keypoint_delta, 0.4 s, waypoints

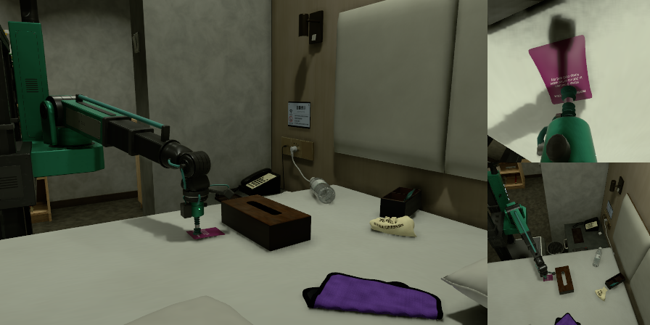R -131 378 973, 0 100 0, 47 0 -88, 0. Camera 1007, 0 18 98, 100 1 0

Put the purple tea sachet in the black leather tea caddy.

R506437502499501500499501500
